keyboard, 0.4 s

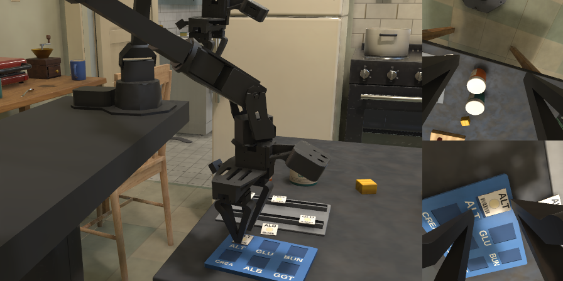R 51 313 630, 2 100 3, 44 -4 90, 39. L -9 121 949, -4 100 2, 27 -1 96, 66. Camera 338, 0 27 96, 100 0 0

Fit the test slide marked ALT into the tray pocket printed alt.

R> f6 w3 k1 q1 l1
